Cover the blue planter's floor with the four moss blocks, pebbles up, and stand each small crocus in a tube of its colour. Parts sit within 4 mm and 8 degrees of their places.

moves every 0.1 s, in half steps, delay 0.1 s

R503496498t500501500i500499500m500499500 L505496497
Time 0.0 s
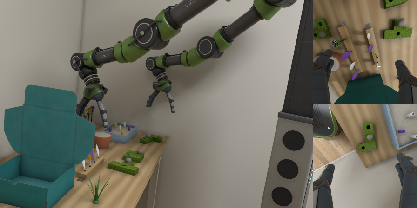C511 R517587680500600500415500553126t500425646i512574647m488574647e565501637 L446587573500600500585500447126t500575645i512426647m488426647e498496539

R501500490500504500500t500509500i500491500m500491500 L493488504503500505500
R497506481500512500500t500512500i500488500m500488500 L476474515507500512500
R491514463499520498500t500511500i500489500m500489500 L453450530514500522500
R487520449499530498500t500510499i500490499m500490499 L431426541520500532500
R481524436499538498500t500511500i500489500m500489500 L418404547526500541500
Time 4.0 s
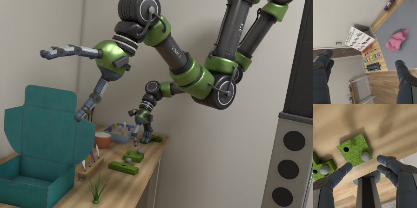C511 R497614606502600503553497585052t500465646i512533647m488533647e583525601 L461530416434551445538586535126t500575645i512426647m488426647e547530488

L641530409504460495500
L639528420504462495500
L622524435504468495500
L598518453502474496500
L566512470
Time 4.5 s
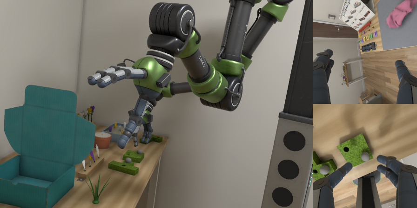C511 R497614606502600503553497585052t500465646i512533647m488533647e583525601 L490536397452555432530583547126t500575645i512426647m488426647e554531490

L535506485502490499500
hold
hold
hold
hold
hold
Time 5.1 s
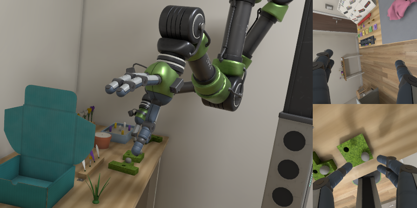C511 R497614606502600503553497585052t500465646i512533647m488533647e583525601 L494537395456556430528583548126t500575645i512426647m488426647e554531490

R506498501 L506496501
L508496502
hold
L506498501
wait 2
R499512503498500501500t500505500i500495500m500495500
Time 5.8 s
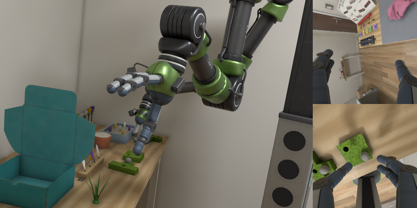C511 R497613606502600503553497585052t500465646i512533647m488533647e584525601 L494537395456556430528583548126t500575645i512426647m488426647e554531490

R498526504
R496538505t500505500i500494500m500494500
R498544504t500505500i500494500m500494500
R499540503t500505500i500494500m500494500
R501530502t500505500i500494500m500494500
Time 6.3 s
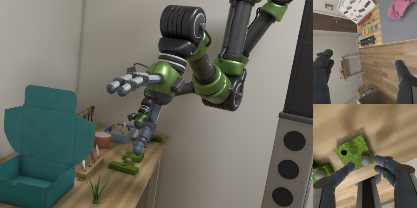C511 R496620607502600502553497585037t500472646i512526647m488526647e578523602 L494537395456556430528583548126t500575645i512426647m488426647e554531490

R503518501t500505500i500494500m500494500
Rt500505500i500494500m500494500
Rt500505500i500494500m500494500
Rt500505500i500494500m500494500
Rt500505500i500494500m500494500
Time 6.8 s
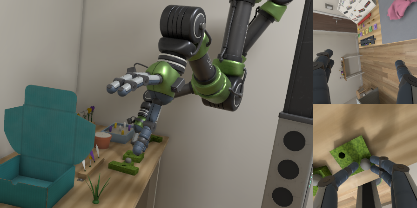C511 R496623607502600502553497585023t500478646i512518647m488518647e576522603 L494537395456556430528583548126t500575645i512426647m488426647e554531490

Rt500505500i500494500m500494500
Rt500501500i500494500m500499500
Ri500494500m500499499
Rt500499500i500494500
Rt500505498i500498498m500495498
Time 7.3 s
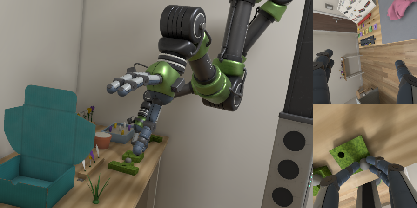C511 R496623607502600502553497585016t500480646i512511648m488516647e576522603 L494537395456556430528583548126t500575645i512426647m488426647e554531490

Rt500507498i500499498m500495499
Rm500495499
Rt500505499
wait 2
R504476500498496501500
R508454502498488501500
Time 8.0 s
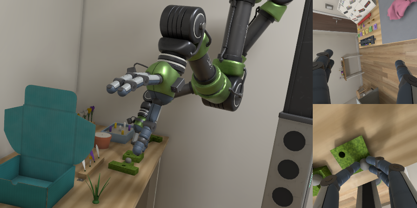C511 R496623607502600502553497585014t500482646i512511646m488515647e576522603 L494537395456556430528583548126t500575645i512426647m488426647e554531490

R522446505500468500500
R537454510500446500500i500498499
R550468511499428498500i500498500m500499500
R548482512498432497500t500503501i500497501m500496501
R531492509499454498500
